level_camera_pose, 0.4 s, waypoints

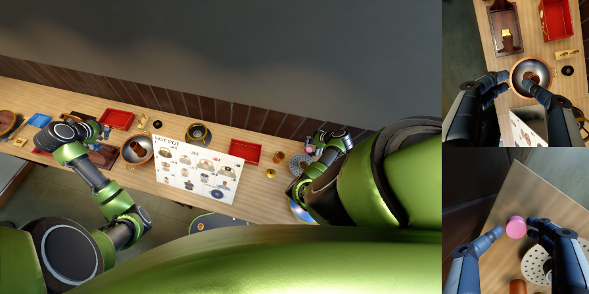R 512 883 422, 0 100 0, 34 0 -94, 39, tips 0 -29 146, 12 27 147, -12 27 147. L -510 637 342, -30 94 17, 50 0 87, 21, tips 0 19 145, 12 -18 147, -12 -18 147. Base. Camera 907, 0 90 44, 100 0 0
R628721356500600500534500406039t500500500i500500500m500500500 L373659336470594517550500587021t500500500i500500500m500500500 B500500500

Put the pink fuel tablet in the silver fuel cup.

R628721356500600500534500406014t500512497i500490497m500490497
